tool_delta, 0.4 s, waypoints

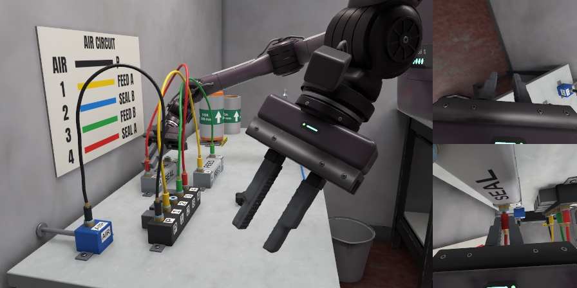R -180 277 855, -35 53 -78, 92 1 -40, 12. L 42 165 299, -50 85 -17, -74 -32 60, 27. Base. Camera 356, 0 26 97, 100 1 0

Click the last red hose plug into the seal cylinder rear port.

R519502513500502501488 L500500501500500500500 B500500500
